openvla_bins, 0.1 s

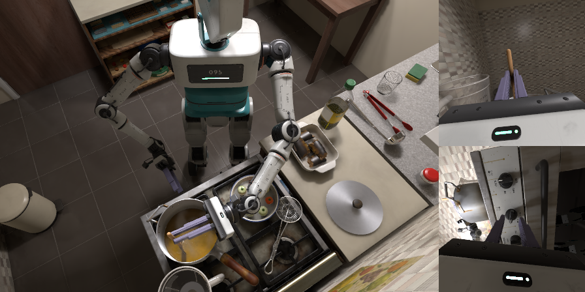R -190 198 1244, 50 75 -42, 27 33 91, 40. L -130 275 818, -89 30 -34, -44 -79 44, 11. Base. Camera 1978, -1 -48 -88

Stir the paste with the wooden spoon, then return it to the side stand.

128 128 128 128 128 128 79 140 127 128 128 127 125 1 128 128 128
